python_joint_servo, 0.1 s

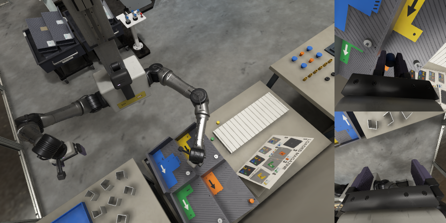R joints 154 50 -119 86 128 -115 35, 420 -360 572, 0 0 -100, 0 -100 0, 94. L joints 101 22 -105 65 104 -85 -122, 658 159 225, -1 0 -100, -30 95 0, 23. Torso joints 181. Base. Camera 826 -15 1385, -42 15 -89, 48 88 -8
right.servo_j([2.687, 0.866, -2.078, 1.502, 2.229, -2.010, 0.602])
right.gripper.move(0.094)
left.servo_j([1.765, 0.387, -1.834, 1.131, 1.820, -1.486, -2.131])
left.gripper.move(0.023)
torso.move(0.181)
base.move(0.000, 0.000, 0.000)

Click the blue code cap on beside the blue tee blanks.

right.servo_j([2.687, 0.867, -2.078, 1.503, 2.229, -2.009, 0.603])
left.servo_j([1.717, 0.245, -1.841, 0.972, 1.817, -1.460, -2.285])
left.gripper.move(0.000)
